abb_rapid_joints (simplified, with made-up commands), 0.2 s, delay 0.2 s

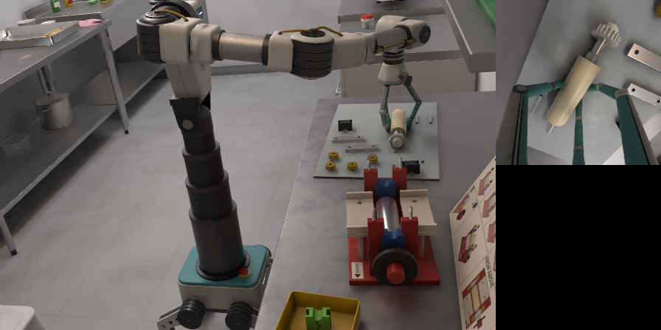R joints 83 10 -91 62 -97 84 55, 596 65 22, 0 0 -100, -100 4 0, 37, tips 0 -37 200, 15 10 200, -16 11 200. Torso joints 385. Base. Camera 590 -1459 727, -26 85 -46, 97 22 -13
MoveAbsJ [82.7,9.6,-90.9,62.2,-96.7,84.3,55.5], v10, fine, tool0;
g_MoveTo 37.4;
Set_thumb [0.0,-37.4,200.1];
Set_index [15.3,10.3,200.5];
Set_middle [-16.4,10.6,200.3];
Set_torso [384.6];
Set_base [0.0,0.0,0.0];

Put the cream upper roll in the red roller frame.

MoveAbsJ [82.9,9.8,-90.8,62.7,-96.6,84.4,55.8], v10, fine, tool0;
g_MoveTo 18.3;
Set_thumb [0.0,-37.5,199.4];
Set_index [8.8,5.0,199.5];
Set_middle [-9.2,5.5,199.1];
Set_base [0.1,0.0,0.0];
